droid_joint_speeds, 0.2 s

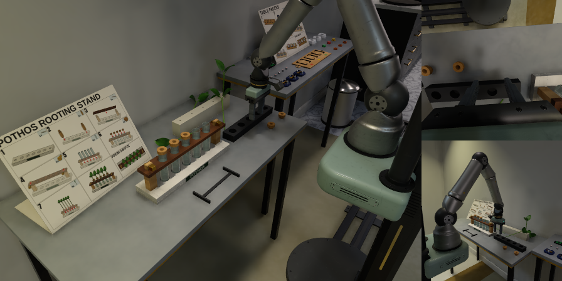R joints 10 29 10 122 -9 30 8, 462 -6 888, 0 0 -100, 1 100 0, 54. Torso joints 539. Camera -62 992 1523, 49 -66 -57, -80 -60 0

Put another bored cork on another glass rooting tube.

[0.45, 0.14, -0.07, 0.13, -0.06, -0.27, -0.45, 0.51, 0.000]
